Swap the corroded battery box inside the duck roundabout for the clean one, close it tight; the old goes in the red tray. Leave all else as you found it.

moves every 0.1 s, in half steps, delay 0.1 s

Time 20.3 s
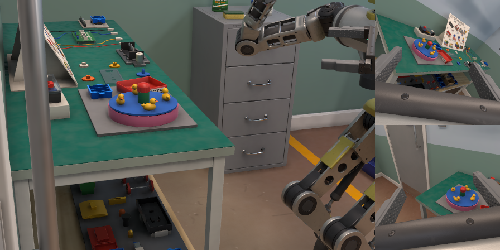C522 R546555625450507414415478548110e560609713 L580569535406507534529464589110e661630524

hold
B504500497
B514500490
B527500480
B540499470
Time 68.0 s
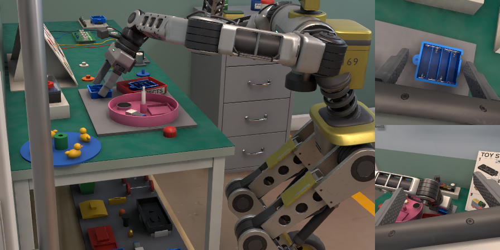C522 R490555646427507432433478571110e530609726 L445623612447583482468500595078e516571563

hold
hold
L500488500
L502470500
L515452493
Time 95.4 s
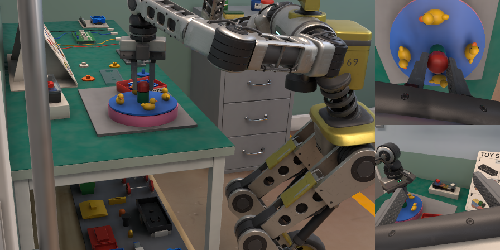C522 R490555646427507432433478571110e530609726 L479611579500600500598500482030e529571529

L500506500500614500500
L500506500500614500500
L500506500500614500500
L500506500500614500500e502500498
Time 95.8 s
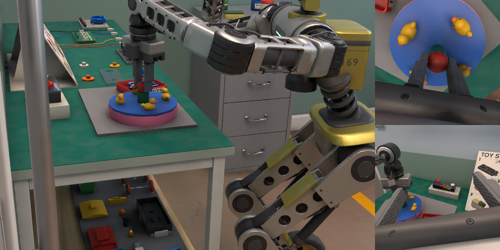C522 R490555646427507432433478571110e530609726 L479611579500600500554500416030e528572529

L500506500500610500500
L500506500500576500500
L500506500500534500500
hold
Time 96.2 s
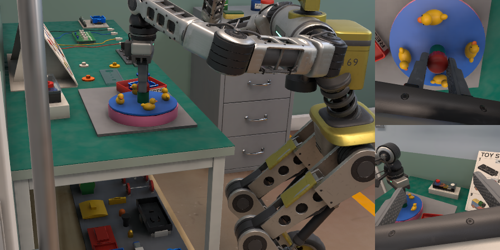C522 R490555646427507432433478571110e530609726 L479611579500600500493500400030e528572529

hold
L500500500
hold
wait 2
L500500500500500500513
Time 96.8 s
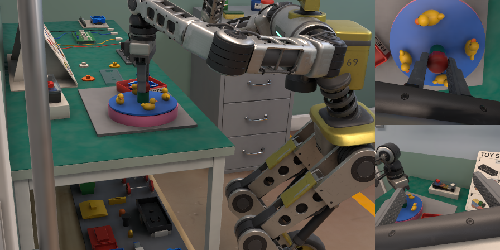C522 R490555646427507432433478571110e530609726 L479611579500600500491500400030e528572529

hold
hold
L500500500500470500500
L500500500500424500500
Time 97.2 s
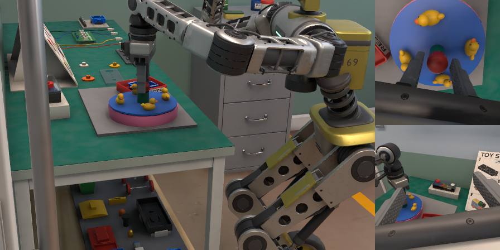C522 R490555646427507432433478571110e530609726 L479611579500600500499500400043e528572529

L500500500500394500500
L500500500500386500500
L500500500500384500500
L500500502500382500500
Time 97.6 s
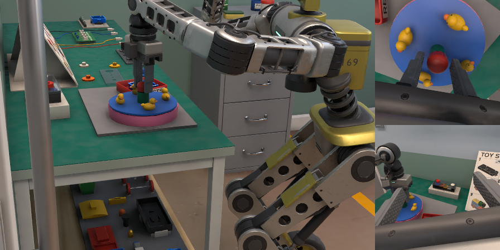C522 R490555646427507432433478571110e530609726 L479611579500600500571499430043e528572529

L500500502500382500500e504492498
L500500500500384502500
L500500498500384502500
L500500500500384500500
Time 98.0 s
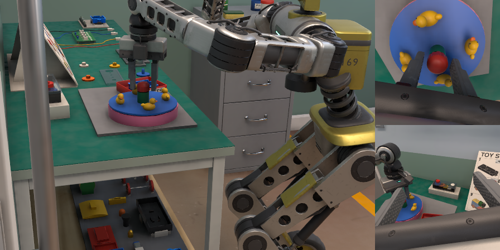C522 R490555646427507432433478571110e530609726 L479611579500600500600500508043e529570529

L500500500500382500500
L500500500500382500500e504486500
L500500500500384500500
L500500500500384500500
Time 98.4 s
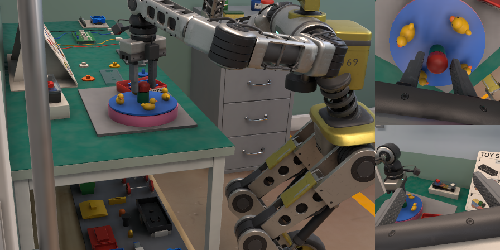C522 R490555646427507432433478571110e530609726 L479611579500600500560500580043e529568529

L500500500500384500500
L500500500500382500500
L500500500500382500500
L500500500500384500500
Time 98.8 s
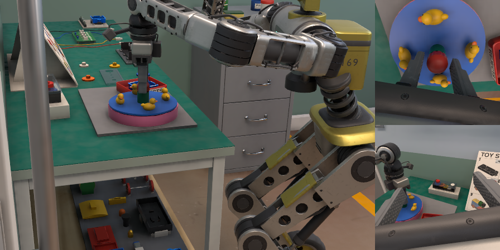C522 R490555646427507432433478571110e530609726 L479611579500600500478500598043e530567529

L500500500500384502500
L500500500500384500500
L500500500500382500500e502486502
L500500500500384500500
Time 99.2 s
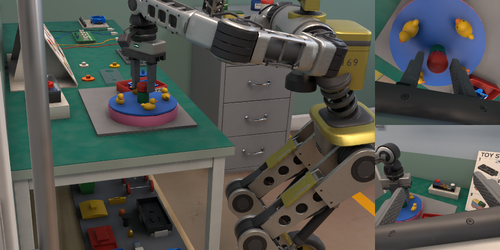C522 R490555646427507432433478571110e530609726 L479611579500600500412500548043e530565529

L500500500500414500500
L500500500500458500460
L500500500500488500460
L500500500500500500460
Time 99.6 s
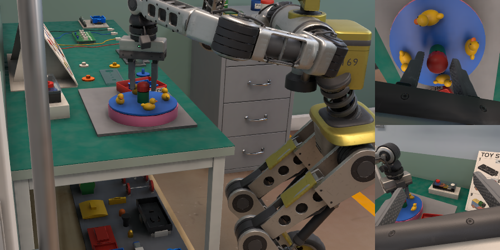C522 R490555646427507432433478571110e530609726 L479611579500600500400500510030e530564529

L500500500500502500490
L500500500500500500490
L500502500500512500490
L500504500500530500500
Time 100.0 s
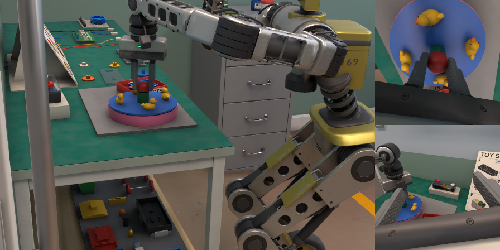C522 R490555646427507432433478571110e530609726 L479611579500600500401500513030e530564529

L500506500500558500500
L500506500500588500500
L500506500500608500500
L500506500500614500500
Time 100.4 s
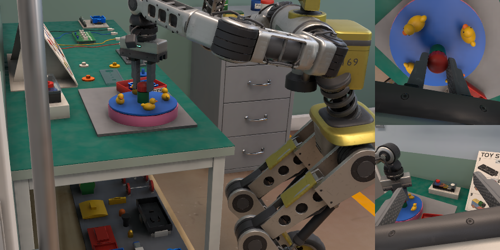C522 R490555646427507432433478571110e530609726 L479611579500600500424500565030e530566529

L500506500500614500500
L500506500500614500500e498506500
L500506500500614500500
L500506500500614500500
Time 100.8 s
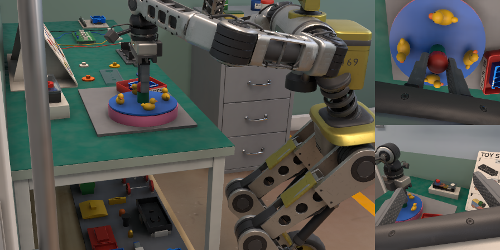C522 R490555646427507432433478571110e530609726 L479611579500600500496500600030e530567529

L498506500500614500500
L498506500500614500500
L500506500500614500500
L500506500500614500500
